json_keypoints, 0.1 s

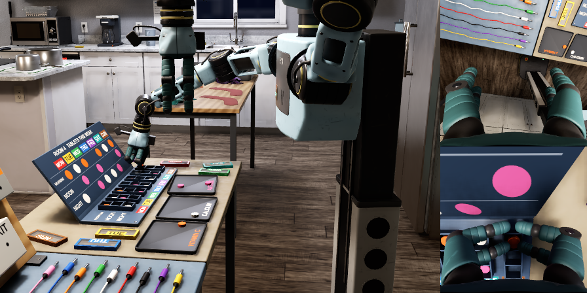R 551 -475 26, 20 -4 -98, -17 -98 0, 5, tips 19 -11 107, 19 10 107, -19 13 108, -19 -13 108. L 358 311 400, 0 0 -100, 0 -100 0, 112, tips 19 66 131, 19 -66 131, -19 -66 131, -19 66 131. Base. Camera 318 1277 572, -3 -96 -26, -100 4 -1
{"right": {"points": [526.9, -471.2, 143.2, 552.9, -463.1, 25.6, 548.5, -487.8, 25.7], "thumb": [18.6, -11.5, 107.2], "index": [18.6, 9.8, 106.6], "middle": [-18.6, 13.3, 108.2], "ring": [-18.6, -13.2, 108.2]}, "left": {"points": [358.4, 311.2, 520.0, 358.2, 245.3, 400.0, 358.1, 377.0, 399.9], "thumb": [18.6, 66.1, 131.0], "index": [18.6, -66.1, 131.0], "middle": [-18.6, -66.1, 131.0], "ring": [-18.6, 66.1, 131.0]}, "base": [0.0, 0.0, 0.000]}

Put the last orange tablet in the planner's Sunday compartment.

{"right": {"points": [526.4, -469.6, 144.2, 552.4, -461.4, 26.7, 548.0, -486.4, 26.7], "thumb": [18.6, -11.8, 107.8], "index": [18.6, 9.3, 106.2], "middle": [-18.6, 9.6, 106.2], "ring": [-18.6, -9.5, 106.1]}, "left": {"points": [358.5, 311.3, 520.0, 358.3, 245.2, 400.1, 358.3, 376.9, 399.8]}}
